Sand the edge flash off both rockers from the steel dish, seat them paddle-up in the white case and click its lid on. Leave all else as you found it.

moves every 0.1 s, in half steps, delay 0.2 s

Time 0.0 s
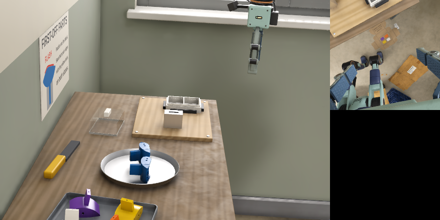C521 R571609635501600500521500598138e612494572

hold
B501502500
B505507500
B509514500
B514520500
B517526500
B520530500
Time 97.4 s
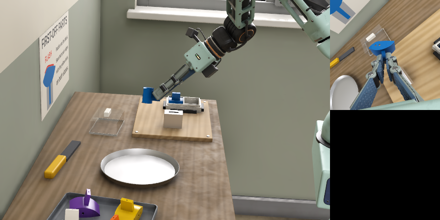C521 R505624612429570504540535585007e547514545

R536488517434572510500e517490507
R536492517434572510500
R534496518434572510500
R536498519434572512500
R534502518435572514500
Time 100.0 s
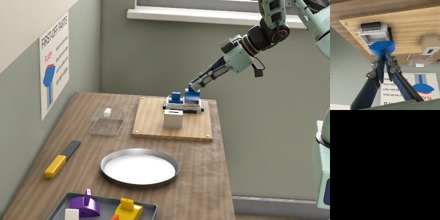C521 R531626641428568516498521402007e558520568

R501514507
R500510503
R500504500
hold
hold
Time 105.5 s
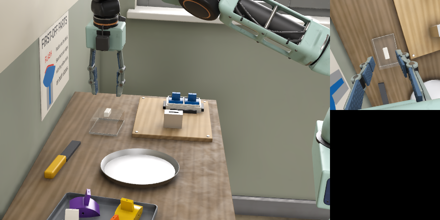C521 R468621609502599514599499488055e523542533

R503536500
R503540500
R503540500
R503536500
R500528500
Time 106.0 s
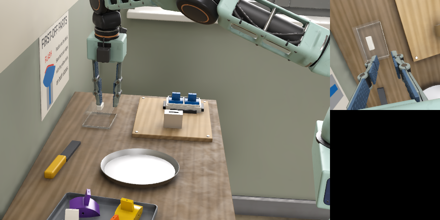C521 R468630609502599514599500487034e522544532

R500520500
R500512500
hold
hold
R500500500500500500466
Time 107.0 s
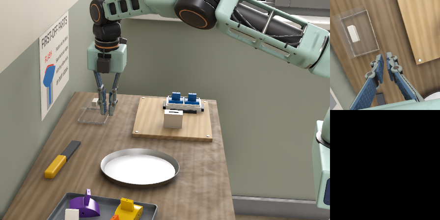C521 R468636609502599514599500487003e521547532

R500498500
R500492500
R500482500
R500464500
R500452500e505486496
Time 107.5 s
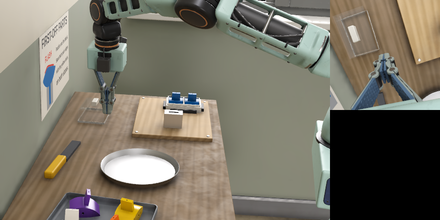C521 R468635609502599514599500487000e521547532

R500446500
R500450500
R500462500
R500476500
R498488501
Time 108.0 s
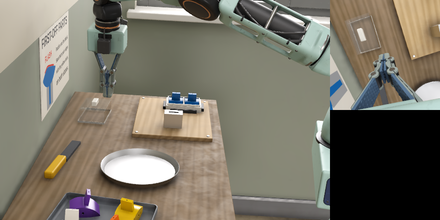C521 R468622609502599514599500487000e523542531

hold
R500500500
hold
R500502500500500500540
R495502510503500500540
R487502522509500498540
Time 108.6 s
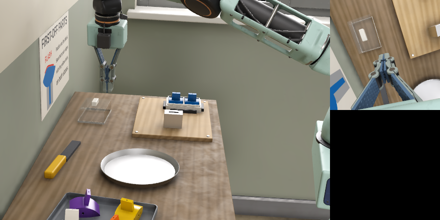C521 R468620609502599514599500487000e523541532

R477504541516498497540
R466506556521498497537
R465506563524498497500
R465506560524496497500
R471504546518498500500
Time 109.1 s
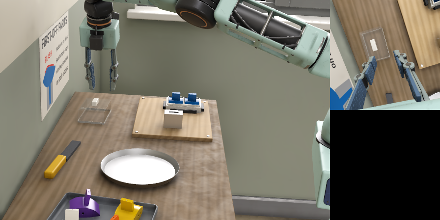C521 R463621619504596527599499488053e522548536

R482502531511498501500
R492500515506498500500
hold
hold
hold
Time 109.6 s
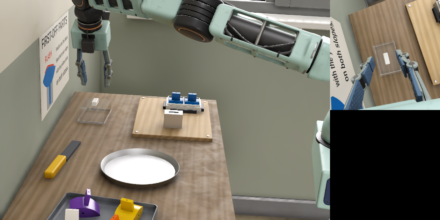C521 R457621628505592538599500489055e521557544

R500508500501500502479
R500516500
R500526500
R498536501
R498540501
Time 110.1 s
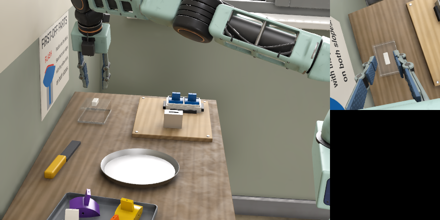C521 R457623628504592539599500489037e521557543

R500540500
R500534500
R500528500
R500518500
R500512500
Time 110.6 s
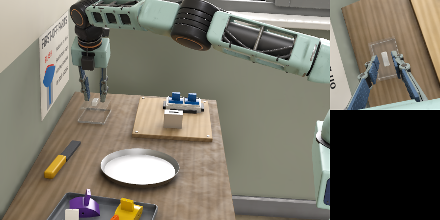C521 R457634628504592539599500489034e520562542

hold
hold
R500502500500502500466
hold
R498502501500500500500
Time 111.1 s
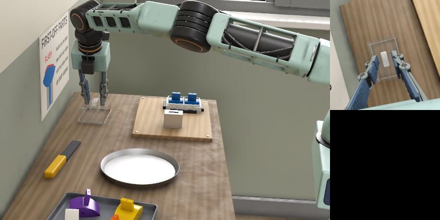C521 R457636628504592539599500489033e519563542

hold
hold
hold
R500500500
R500492500
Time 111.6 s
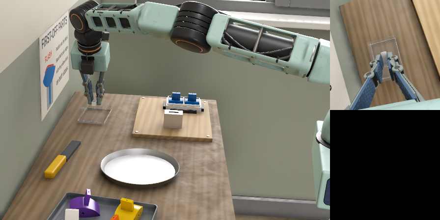C521 R457636628504592539599500489013e520563543

R500480500
R500464500
R500452500
R500446500
R500448500
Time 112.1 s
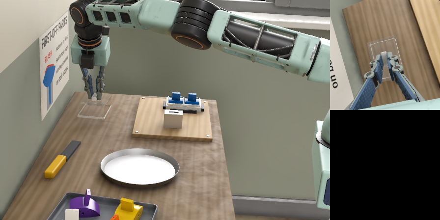C521 R457630628504592539599500489013e520561543

R501460502
R500474500
R500488500
hold
hold
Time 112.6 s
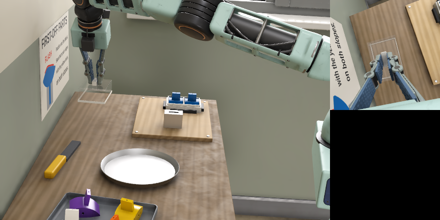C521 R457620629504592539599500489013e521556544

hold
R511492504499490498500e498486483
R528484510496478498500e501462470
R553470518493464498500
R575466525490450495500
R593468528489436494500
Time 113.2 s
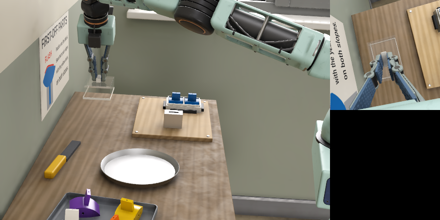C521 R461617630500593537600499501013e521552541

R604476531489428494500
R611484533492422497500
R611494533493420501500
R607502531497422503500e579444561
R604506531500424503500e575462562
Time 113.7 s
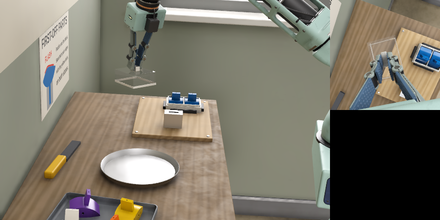C521 R488611638482596523579500562013e535526543

R596510528502430506500e571476563
R587514527504436507500
R574518523504446507500
R560518517504456507500
R545514512504468505500
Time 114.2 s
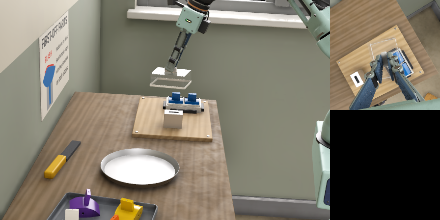C521 R514613646466594507525502597013e556516560

R529508509503480503500
R511504504501490502500
R504500502
hold
hold
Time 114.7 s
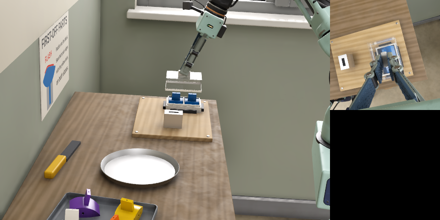C521 R522616648461592501503500600013e564516568

R504508502
R508514503499500498500
R504522505496500498500
R498524504495500497500
R497530505495500497500
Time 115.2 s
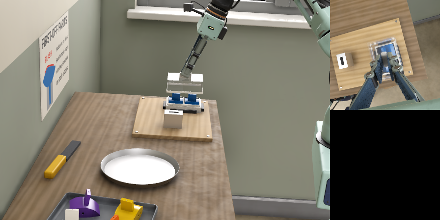C521 R523618649462593500503501600013e564517569

R495528507495500497500
R497524503
R500520500
R500512500
R500508500
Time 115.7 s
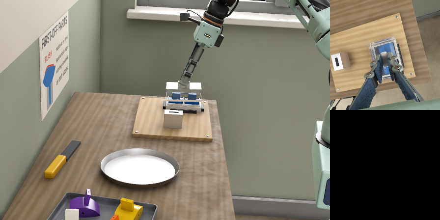C521 R523625650464593496503506600013e562523574

R503504497
R506500495
R506500495500500497500
R502500496
R503502497500500500500
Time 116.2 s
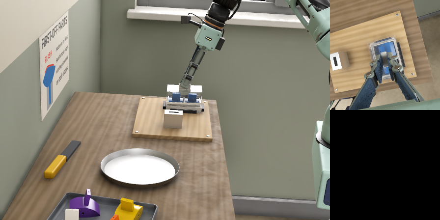C521 R523627649464593496503505600013e562523574

R505502496501500502500
R505504496504500502500
R503504497504500502500
R502504499
R500504500500500500500
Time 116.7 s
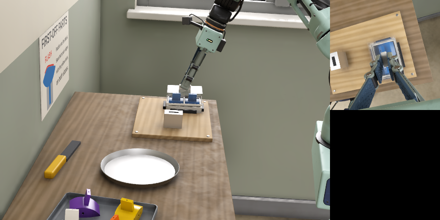C521 R524627649463593499503502600013e562521573

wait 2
R500504500
R500506500
R500508500
R500512500
R500518500
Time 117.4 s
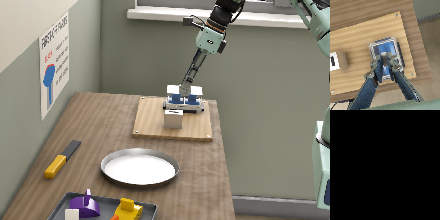C521 R524628649462592500503501600013e563521573

R500522500
R500526500
R500528500500500497500
R500530500
hold
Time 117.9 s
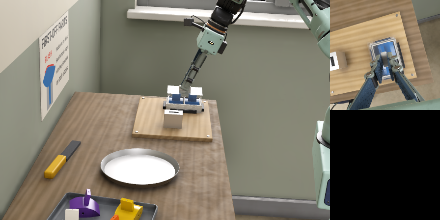C521 R524628649461592500503501600013e563521573

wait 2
R500526500
R500522500
R500516500
R500510500
R500506500e489502496
R500504500
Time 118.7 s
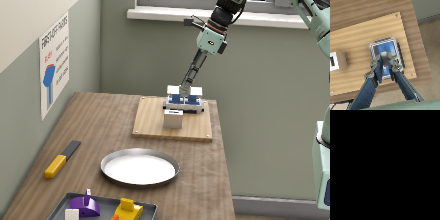C521 R524628649461592500503501600013e563521573

R500502500500500497527
hold
hold
hold
hold
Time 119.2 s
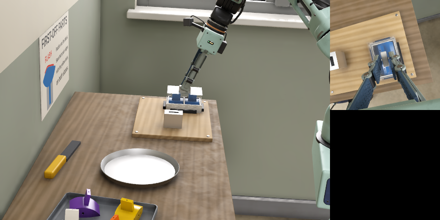C521 R524628649462592500503501600027e562521573

hold
R497500500
R497488500
R497472500
R500446500
R501426502
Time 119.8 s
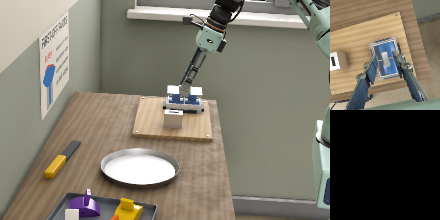C521 R523626649462593500503501600040e562521572

R500418500
R499422498
R500440500
R498460501
R498484501498500501500
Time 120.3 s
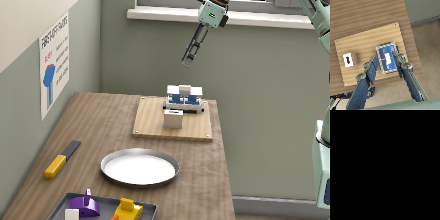C521 R524607649462593501503500600040e565514567

hold
R500500500
R500500500
hold
hold
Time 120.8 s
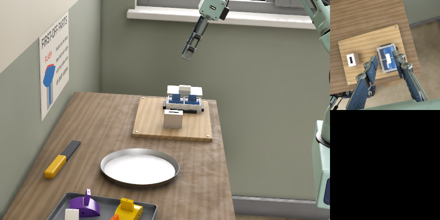C521 R524603649462592500503501600040e566513566

hold
hold
hold
hold
hold
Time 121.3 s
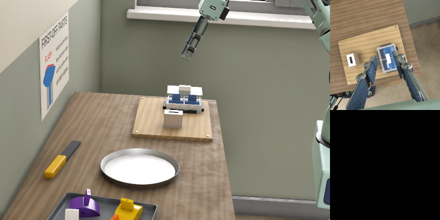C521 R524603649462592500503501600040e566513566

done
